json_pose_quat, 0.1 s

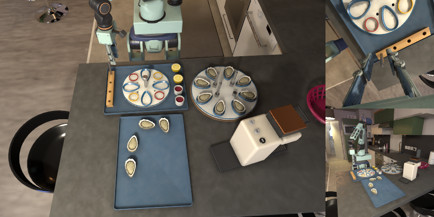R 338 -196 160, 1 1 -100, 98 -20 1, 36. Base. Camera 1168 11 973, -54 2 -84, 5 100 -1
{"arm": {"position": [0.338, -0.196, 0.160], "rotation": [0.001, 0.775, 0.632, 0.006], "gripper": 0.036}, "base": [0.000, 0.000, 0.000]}

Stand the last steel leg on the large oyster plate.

{"arm": {"position": [0.331, -0.233, 0.159], "rotation": [0.006, 0.774, 0.633, 0.003]}}
